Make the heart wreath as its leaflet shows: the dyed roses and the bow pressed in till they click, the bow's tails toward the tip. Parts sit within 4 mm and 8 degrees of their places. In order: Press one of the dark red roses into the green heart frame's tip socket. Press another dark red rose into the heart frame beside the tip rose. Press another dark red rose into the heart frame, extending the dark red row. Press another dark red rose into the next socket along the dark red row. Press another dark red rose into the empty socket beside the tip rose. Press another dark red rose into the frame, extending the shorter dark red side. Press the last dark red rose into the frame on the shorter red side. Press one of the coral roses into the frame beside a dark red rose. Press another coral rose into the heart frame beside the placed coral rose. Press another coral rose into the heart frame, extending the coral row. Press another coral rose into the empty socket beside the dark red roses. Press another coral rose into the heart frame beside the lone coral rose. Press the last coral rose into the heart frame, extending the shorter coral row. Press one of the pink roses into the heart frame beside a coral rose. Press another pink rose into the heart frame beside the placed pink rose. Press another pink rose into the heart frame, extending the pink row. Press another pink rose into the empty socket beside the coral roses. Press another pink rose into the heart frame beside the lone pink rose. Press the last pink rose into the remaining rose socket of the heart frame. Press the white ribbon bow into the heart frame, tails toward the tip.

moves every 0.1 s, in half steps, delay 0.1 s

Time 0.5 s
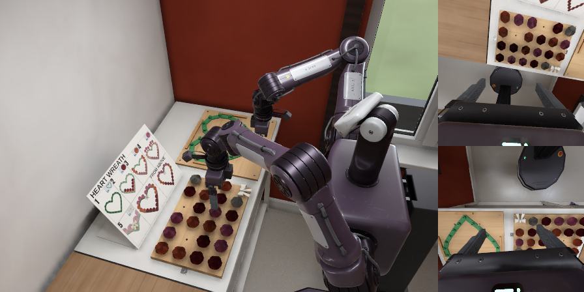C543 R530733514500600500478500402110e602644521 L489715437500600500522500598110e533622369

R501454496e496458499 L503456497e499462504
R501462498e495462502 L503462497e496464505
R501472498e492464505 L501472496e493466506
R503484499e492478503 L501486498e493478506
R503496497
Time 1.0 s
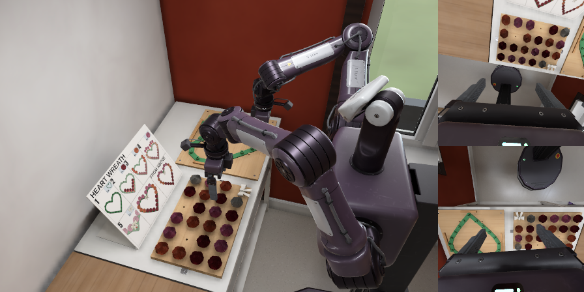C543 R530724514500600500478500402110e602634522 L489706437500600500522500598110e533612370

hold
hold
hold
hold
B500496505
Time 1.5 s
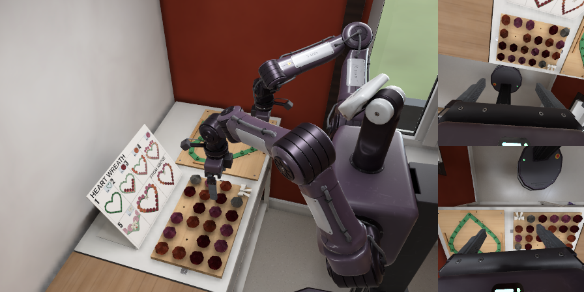C543 R530724514500600500478500402110e602635522 L489706437500600500522500598110e533612370

B499489514
B499481526
B499474536
B499467545
B499460554
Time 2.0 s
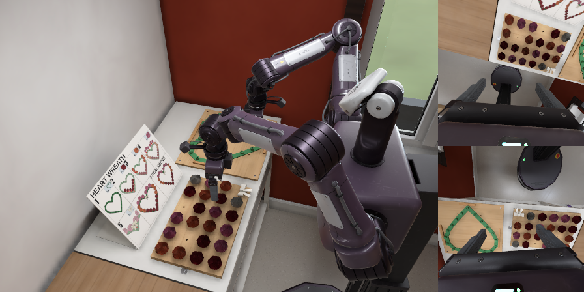C543 R521724517500600500489500401110e591635533 L488706436500600500511500599110e540613375

B500455561
B500451566
R501498498 B500448570
B500447573
B501447573
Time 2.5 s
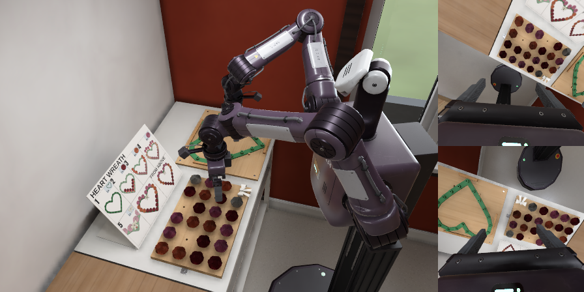C543 R498724522500600500515500401110e562635555 L488706435500600500485500599110e553613389

B500447572
B500449570
B500452565
B500457559
B499462552
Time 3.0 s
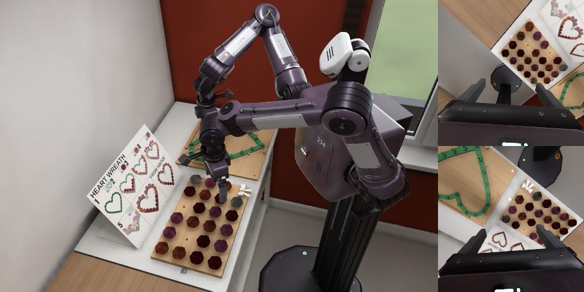C543 R475725520500600500540500408110e528635569 L487706434500600500460500592110e562613405

B499469543
B499476533
B499483523
B500491512
hold
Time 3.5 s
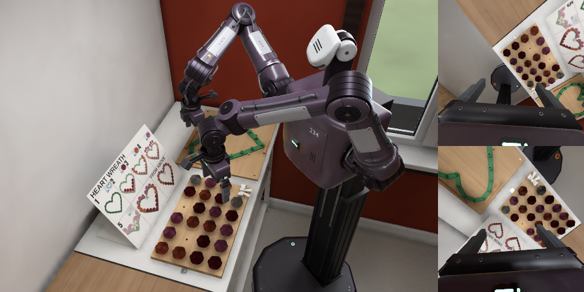C543 R465724517500600500550500414110e512635572 L487706433500600500449500586110e565612413

hold
hold
hold
hold
hold
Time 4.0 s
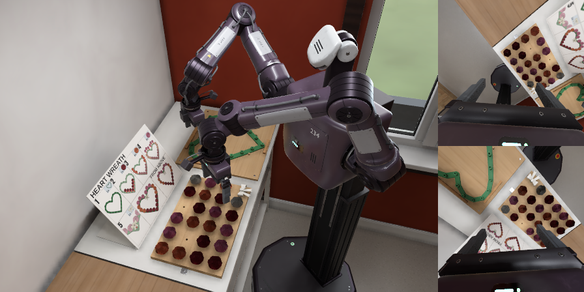C543 R465724517500600500550500414110e512635572 L487706432500600500450500586110e565612413

R502500501
R501500503497498501500
R497502507
R492506514495496502500
R488512519492494503500e504530523
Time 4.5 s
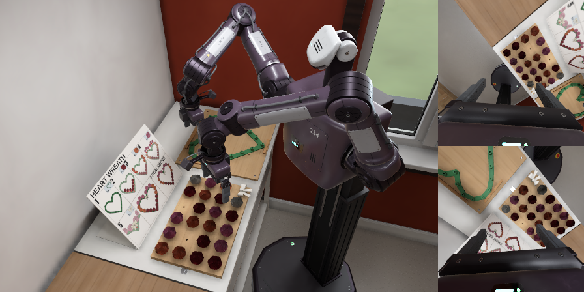C543 R463725519499600497552498415110e513637574 L487706432500600500450500586110e565612413

R487518523490492503500e503538527
R487524523490488503500e502542529
R488530521490486503500e500548528
R489538517490482503500e496556526
R491546512490478503500e493562525
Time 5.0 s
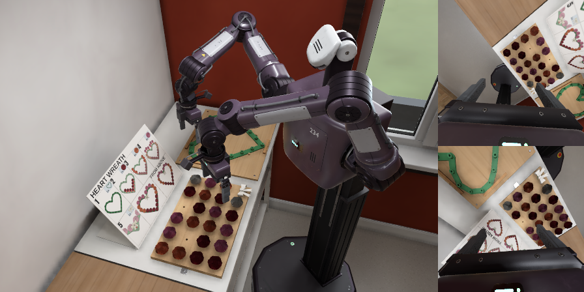C543 R459734525498599487562491422110e515649582 L487706433500600500450500586110e565613413

R496552505492474503500e490568522
R497558497492470503500e483572515
R499562487492466503500e479572509
R500564477494462504500e472570500
R503564469499456504500e462566492
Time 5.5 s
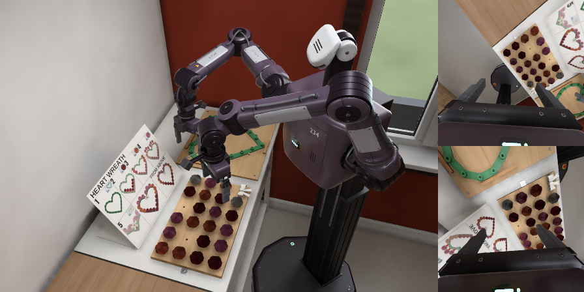C543 R457751523501598479583488446110e510668586 L487706433500600500450500586110e565613413

R505560465500452504500e458558486
R504556461502452507500e459550478
R504552461503450508500e459548473
R504546463506448507500e455538468 Le493502502
R500538466508450507500e454528465
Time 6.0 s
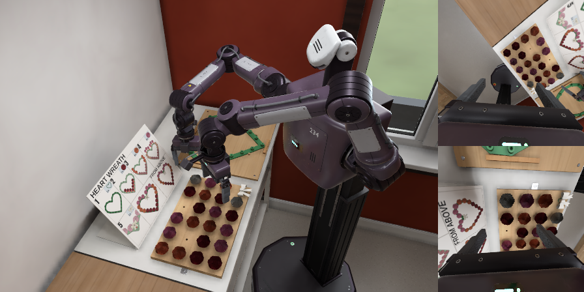C543 R458766513506598483599492489110e500681580 L487706432500600500450500586110e565612413

R493532467509446510500e451520460
R495528474512452509500e459512463
R494520483512458509500e464506465
R492514486510464508500e471504470
R493510491509470505500e474496473
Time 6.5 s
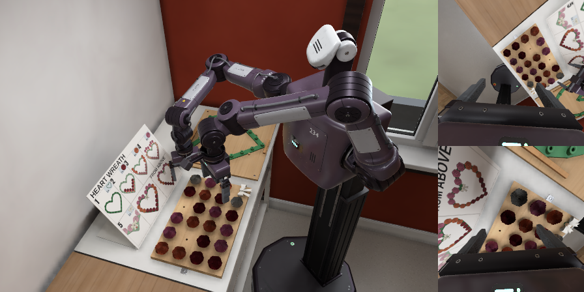C543 R455774506503600495595499533110e489684570 L487706432500600500450500586110e565612413

R493506495509476505500
R493502497507482505500
R499500497503490503500
R501498498501496503500
hold
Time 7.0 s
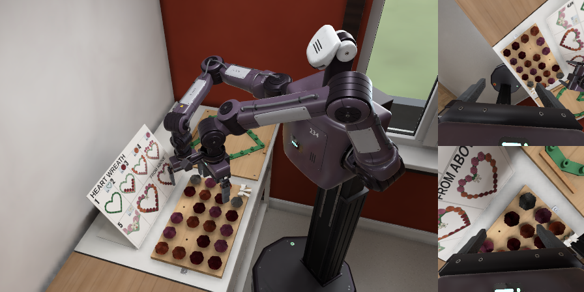C543 R453775505500600500589500546110e486684567 L487706433500600500450500586110e565612413

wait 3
R504498500
R507496498
hold
hold
R505528498500500500460
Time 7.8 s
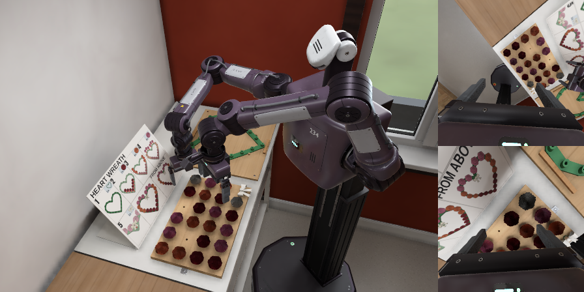C543 R454775505500600500589500546110e486684567 L487706433500600500450500586110e565612413

R506558496500500500460
R505576498500500500460
R504580500e485518477
R504566500e488516480
R503544499499500502460
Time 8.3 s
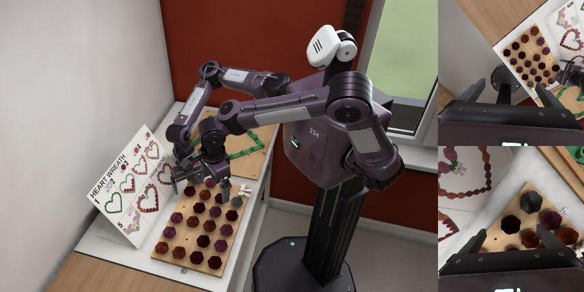C543 R454792505501600500589499546096e484689563 L487707433500600500450500586110e565613413

R504526500499500502471
R503512499
hold
hold
R503498499500500500475
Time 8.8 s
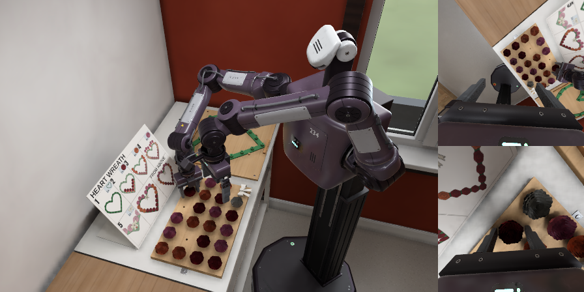C543 R454798505500600500589500546060e483690562 L487706433500600500450500586110e565612413

hold
hold
hold
R504496501
R504484501
R502466501
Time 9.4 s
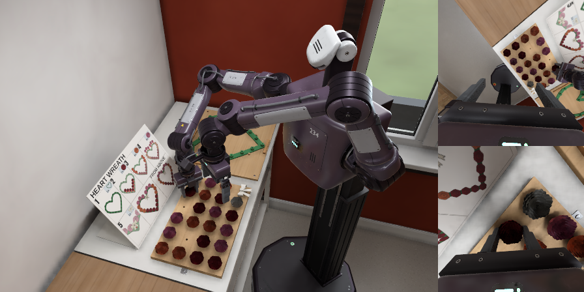C543 R454797505500600500589500546049e484690562 L487706433500600500450500586110e565612413

R506440502
R512422509 L505498498
R534434534 L508498495500498500500
R556458560 L513498490500496500500
R568478573 L522498483500492500500
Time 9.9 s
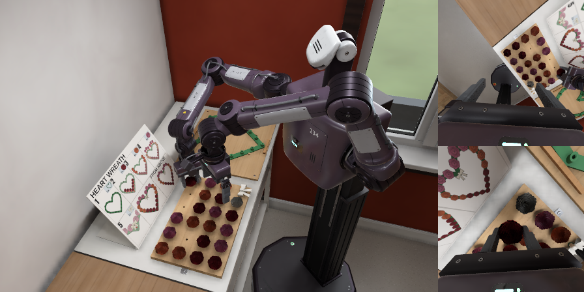C543 R459782510500600500589501546049e492683573 L487706432501600500449500586110e566612412

R574492576 L529498475500490500500
R576498574 L534500466500486500500
R575498572 L539500459500484500500
R575498572e586474544 L544498453500482500500
R577500573 L550498448500480500500e534500451
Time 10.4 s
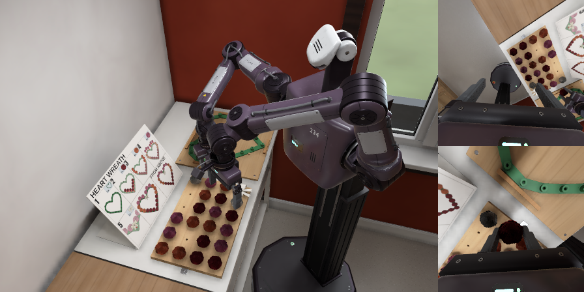C543 R479780531500600500589500546049e516676589 L496706423501600500439500579110e574610405

R578500571 L555500446500478500500e533508436
R580498570 L556500442500476500500e537512433
R579498567 L557498441500474500500e539520427
R579500567 L560500439500474500500e540528423
R579500567 L562500438498476499500e543532429
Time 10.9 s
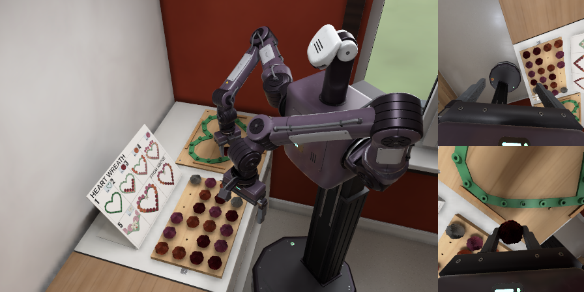C543 R501780551500600500589500546049e545664593 L510706408500600501422499563110e586615385

R583500564 L560500438498476499500e544534436
R584500565e558430471 L559498441500476500500e546538441
R585500563e517412466 L558498443501476498500e548534452
R583500562e492416465 L553500445499476497500
R580500559500502500500e478432468 L548500448498478499500
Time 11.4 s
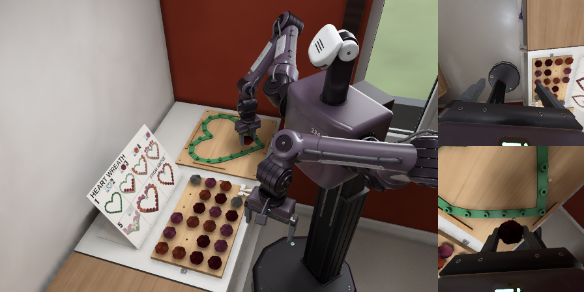C543 R523781569500600500589500546049e558644585 L527706391500600501410500543110e600624370

R567498549e474454477 L544498453498480499500
R550498537502500501500e477472487 L544498459498484499500
R533500521e479486494 L536498467500486500500
R519500512e482492497 L530500473500488500500
R509500505e483496500 L521500480498492499500
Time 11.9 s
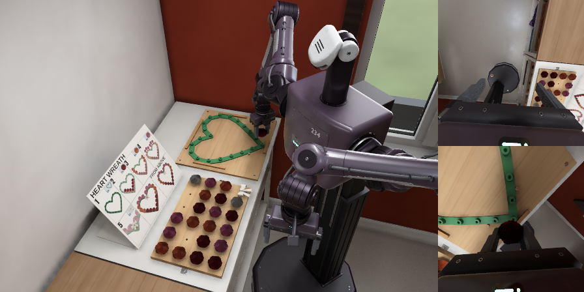C543 R537781579500600500589500546049e551637581 L537706380500600501404500527110e612629366

R506500502e483496500 L511498487498496499500
Re489498500 L506500496500498500500
hold
hold
hold
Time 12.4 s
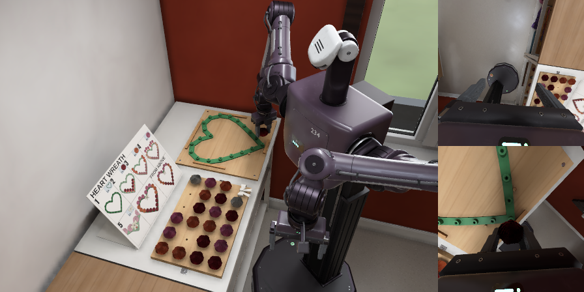C543 R538781580500600500589500546049e549636582 L539706378500600500403500524110e613630366

hold
hold
R501500503 L504498500
hold
L504498500
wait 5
R501514498e477512510
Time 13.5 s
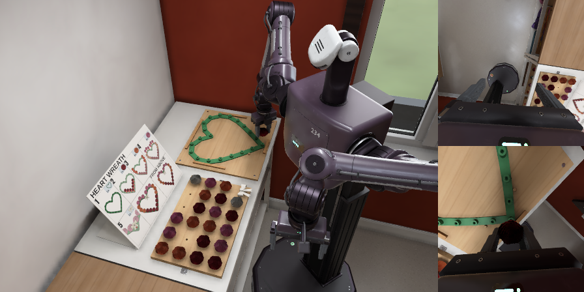C543 R538781580500600500589500546049e549636582 L539706377500600500403500524110e614630366

R501532498e454528519
R502542501e445540521
R502544501e447544520
R503536499e459538516
R504526500e480528512
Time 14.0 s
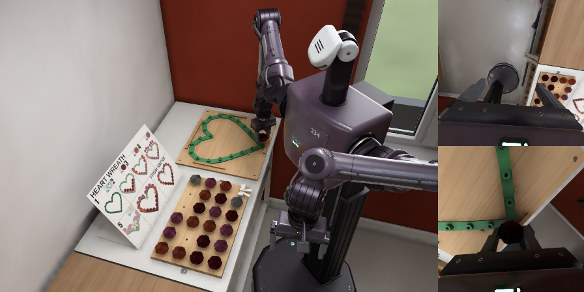C543 R538791580500600500589500546049e536646587 L539706377500600500403500524110e614630366

R504520501
R503520499
R500522500
R500520500e477522504
R500520500e477522504
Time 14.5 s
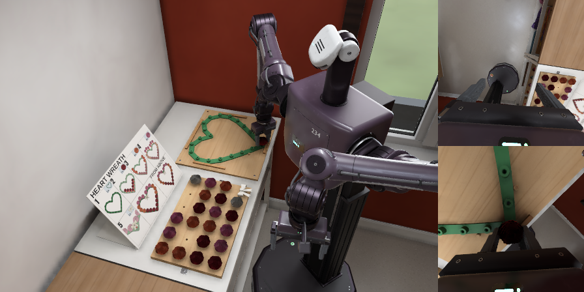C543 R538795580500600501589500546049e533650588 L540706377500600500403500524110e613630366

hold
hold
L502496507
R500518500498500499510
R500510500498500499507
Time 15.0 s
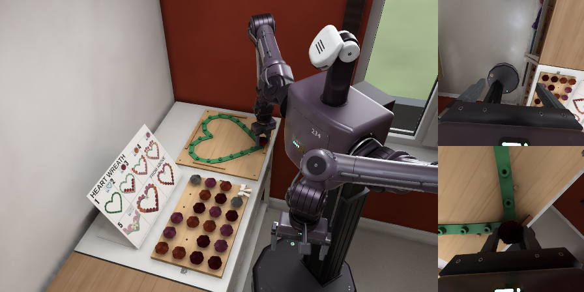C543 R538795580500600501589500546049e533651588 L540706377500600501403500524110e614630366

R500502500498500499511
R500500500
R503492499
R505480498
R503466499
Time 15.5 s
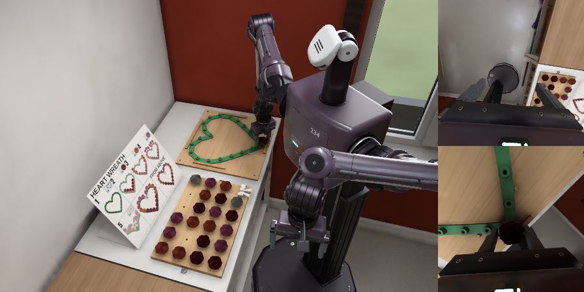C543 R538794580500600500589500546060e533649588 L539706378500600500403500524110e614630366

R490444498
R474432494500498500500
R443450480500490500500
R417478464500482500500e492488493
R408494450500476500500e483510504
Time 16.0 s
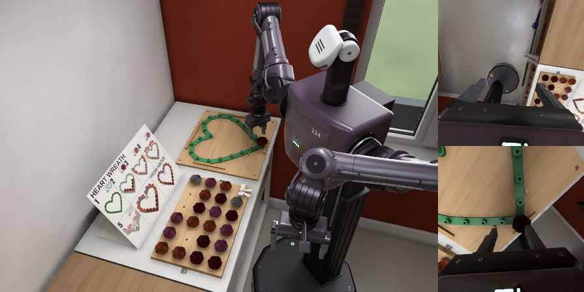C543 R526781575500600500585500552060e536637582 L540706377500600500403500524110e614630366

R412500438500472500500e472522511
R425500428500472500500
R435500419500472500500
R443500409500472500500
R449498405499472502500
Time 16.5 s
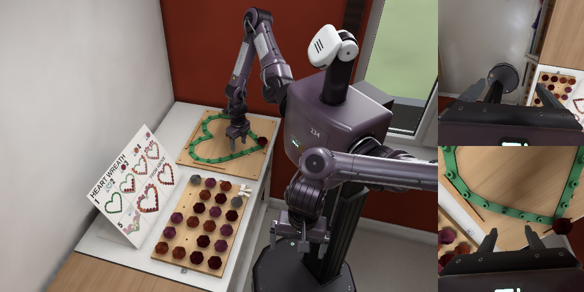C543 R505781554501600500568499573060e526646585 L540706378500600500403500524110e614630366

R456500404499472502500
R461500401500472500500
R466500399500474500500
R469500398500474500500
R474502396500472500500
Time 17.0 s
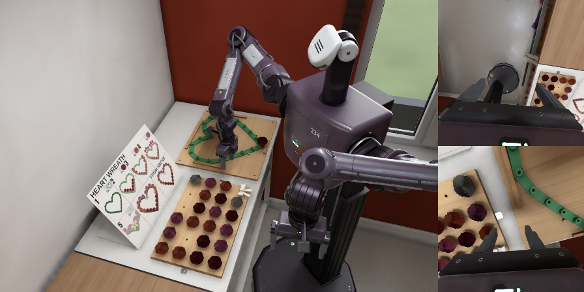C543 R493781527500600500547500588060e509669585 L540706377500600500403500524110e614630366

R478502397500472500500
R480502396500472500500
R483502395500472500500e433608425
R485502394499472502500e431582407
R488502392501472503500e427552399
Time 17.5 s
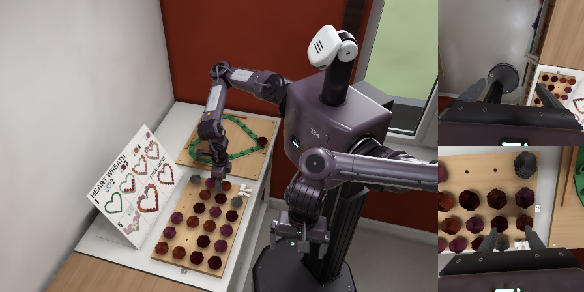C543 R487782497500600500521500598060e491698568 L540706377500600500403500524110e614630366

R492502394500472500500e430524392
R492502394500472500500e436506388
R493504395500472500500e445494387
R494504393500472500500e453480383
R496504393499472502500e462470381
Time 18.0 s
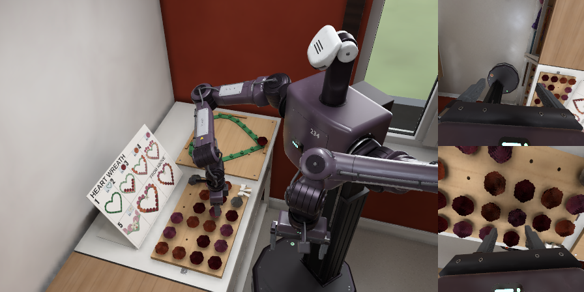C543 R484783467501600500494500600060e474699537 L540706377500600500403500524110e614630366

R498506394499474502500e473464380
R498506394498474499500e485460383
R497506396498472499500e497456379
R497506396500472500500e511474388
R498506399499474502500e522496399
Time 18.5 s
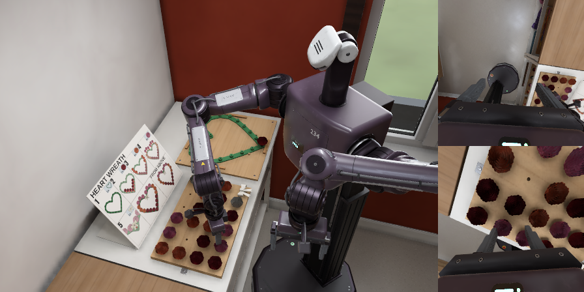C543 R483785437500600501468499595060e471689504 L540706377500600500403500524110e614630366

R503508415497478501500e525504413
R502506434498482499500
R501502460498488499500
R500500483
R500500496499498502500
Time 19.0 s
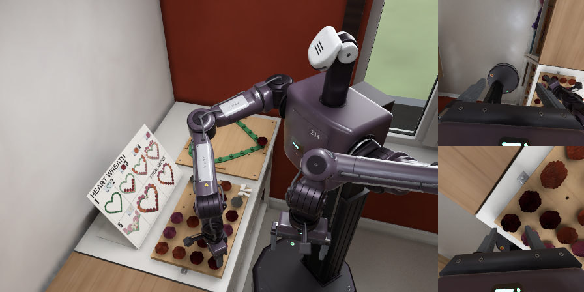C543 R483787421500600500454500589060e476689489 L540706377500600500403500524110e614630366

R501500498
hold
hold
hold
hold
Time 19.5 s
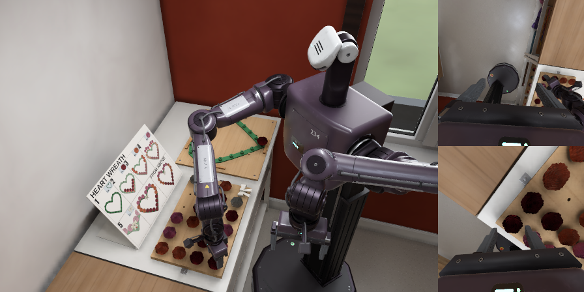C543 R483787420500600500454500589060e477690488 L540706377500600500403500524110e614630366

hold
hold
R500498504
R500498506
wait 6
R499512504
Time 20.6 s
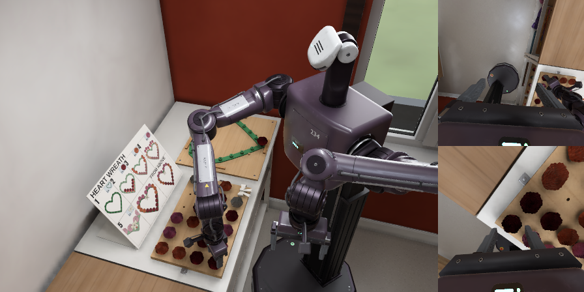C543 R483787420500600500454500589060e477689488 L540706377500600500403500524110e614630366

R498526506
R499534504
R499536502
R499530504
R499520504
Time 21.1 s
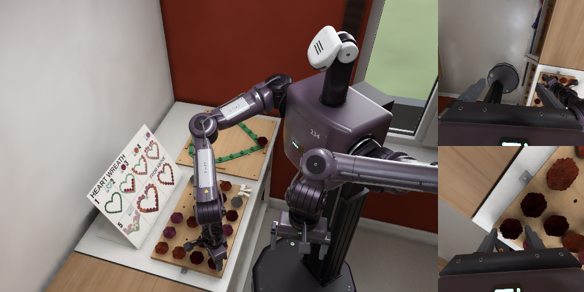C543 R482795421500600501454499589060e478694487 L540706377500600500403500524110e614630366

R501512503
R501504503
R501500503
R501498503498500499475
hold
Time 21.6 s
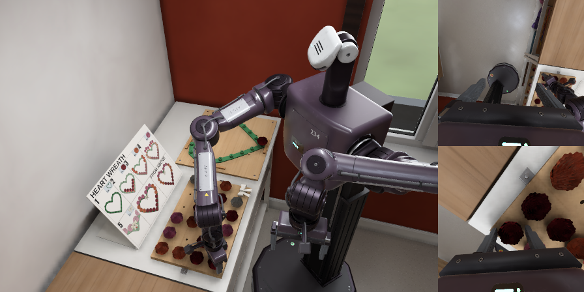C543 R482798421500600500454500589060e478695487 L540706377500600500403500524110e614630366

R501498503500500500500
hold
hold
hold
R501496503
R501484503
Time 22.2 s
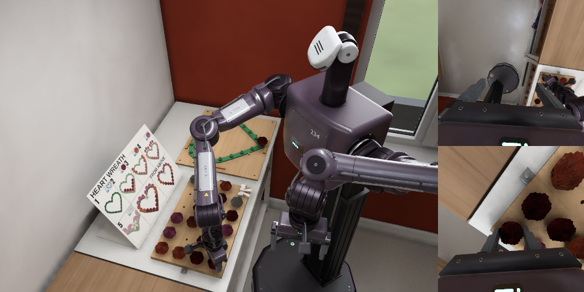C543 R482798421500600500454500589049e478695487 L540706377500600500403500524110e614630366

R499466504
R498440510
R500422522
R498434555
R495460590
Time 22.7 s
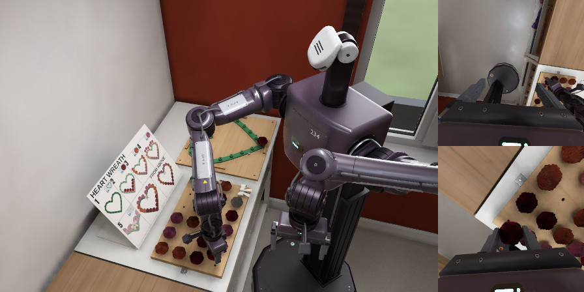C543 R482782426499600500454500589049e473687495 L540706377500600501403500524110e614630366

R493482607
R495494612
R498498611e490490597
R499500609e498488600
R501500608e506492601
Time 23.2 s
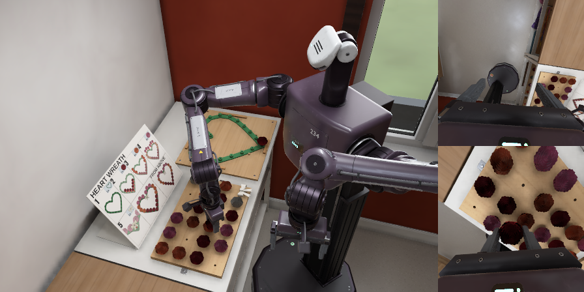C543 R480780456500600500454500589049e469684524 L540706377500600500403500524110e614630366

R503500608e514492602
R505498609e523492601
R507500610e533492605
R510500609
R512500608
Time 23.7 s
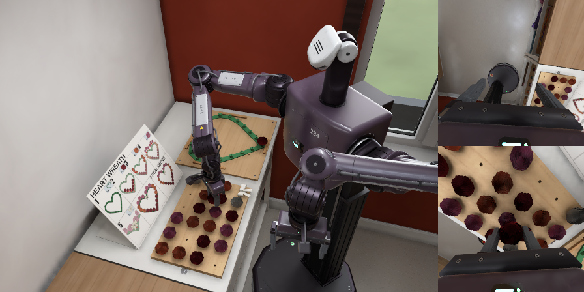C543 R482780486500600500454500589049e478682554 L540706377500600500403500524110e614630366

R517500607
R519500606
R522500605
R525500606
R531500604
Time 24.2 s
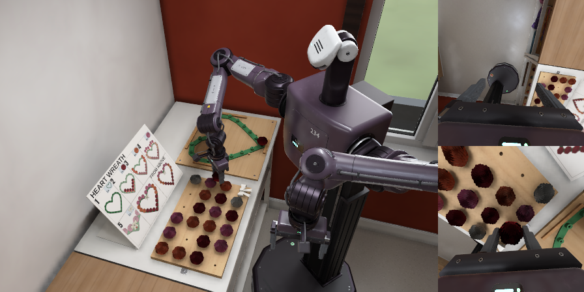C543 R487780516500600500454500589049e502680582 L540706377500600500403500524110e614630366

R535498604
R538498601e632490551
R544500598e636488537
R549500596e631478521
R554500594e626470506
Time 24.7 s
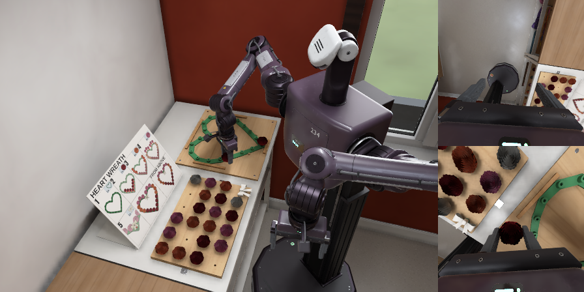C543 R498780544500600500454500589049e540676594 L540706378500600500403500524110e614630366

R560498590e625470492
R568500584e608450482
R575500578e575420473
R574500574e538404469
R565500559e515414472
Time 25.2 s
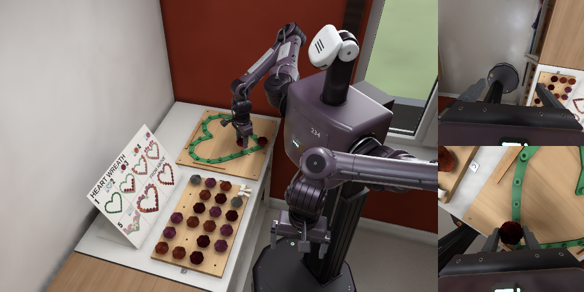C543 R516781567500600500454500589049e564658589 L540706377500600500403500524110e614630366

R553500542e500434477
R535498526e493458484
R520498514e490476492
R510500506e486484497
R506500500e485490499
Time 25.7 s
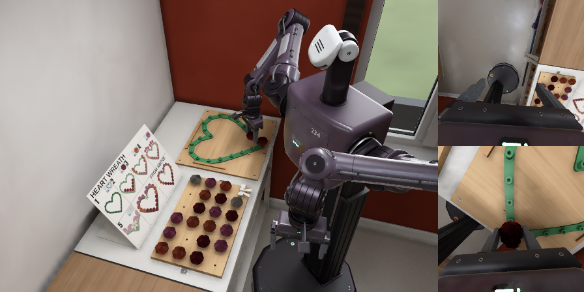C543 R525781574500600500454500589049e563647585 L540706377500600500403500524110e614630366

R504500500e492494499
hold
hold
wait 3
R503498497
hold
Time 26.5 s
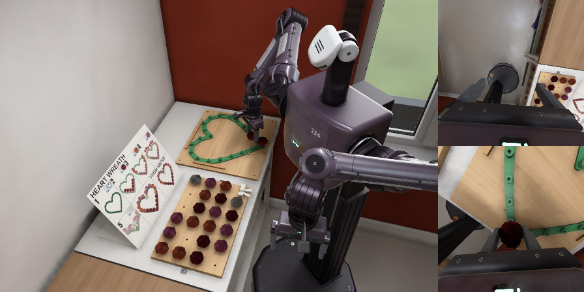C543 R525781574500600500454500589049e562646585 L540706377500600500403500524110e614630366

hold
hold
R504516501e477504508
R504530501e454508514
R502540501e442516516
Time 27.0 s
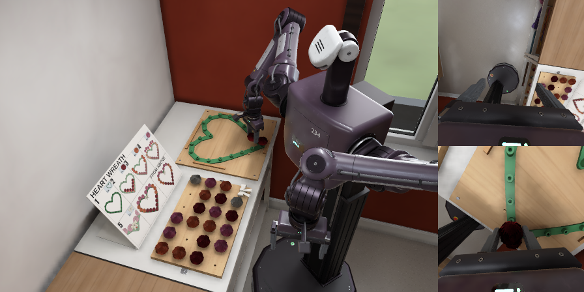C543 R525784573500600500454500589049e557647587 L540706377500600500403500524110e614630366

R502542501e442522516
R502534501
R504526501
R504522501
R503520499
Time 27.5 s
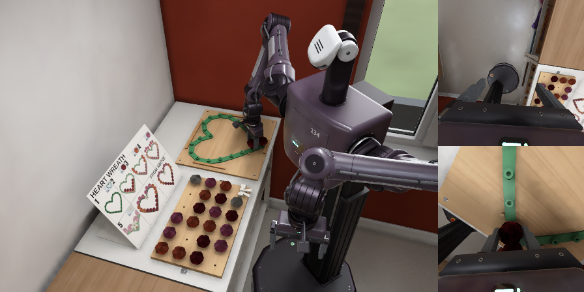C543 R526793574500600500454500589049e547653590 L540706378500600500403500524110e614630366

R503518499
R501516498
R500516500
hold
hold
